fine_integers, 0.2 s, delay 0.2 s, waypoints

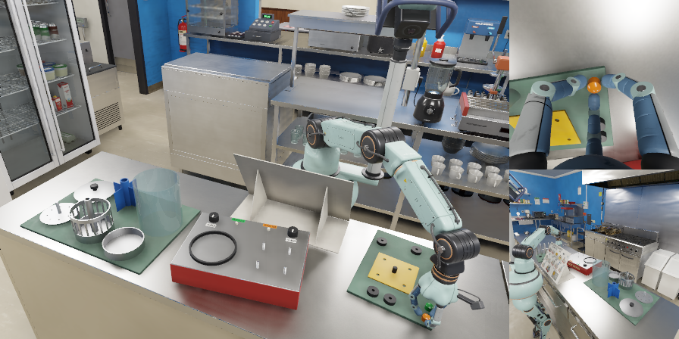R 512 450 30, 0 0 -100, 67 -74 0, 25, tips 0 -20 146, 18 10 147, -18 10 147. Base. Camera 1302 254 852, -80 -33 -50, -40 91 3
51226,44975,2991,-29281,-11335,-16,2478,0,-2022,14643,1778,1027,14687,-1762,1030,14690,0,0,0

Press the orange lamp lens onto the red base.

51171,44957,2945,-29281,-11335,-17,243,0,-1396,14645,1162,659,14691,-1146,663,14695,-20,1,2
